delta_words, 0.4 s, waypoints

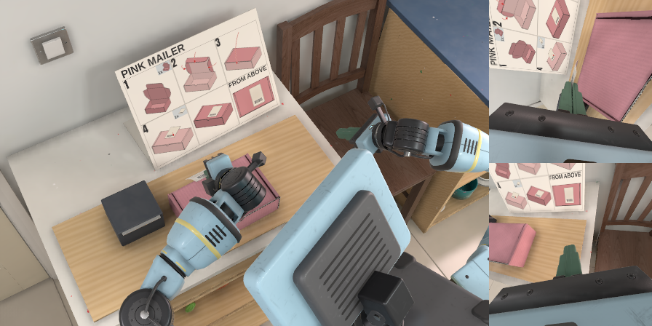R 281 1196 845, -59 64 48, 64 0 77, 0. L -50 1168 702, -36 72 60, 37 70 -62, 0. Base. Camera 1355, 2 85 53, 100 -3 0

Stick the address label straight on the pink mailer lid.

R right 0 open 1 L right 50 down 8 away 19 tipaway 0
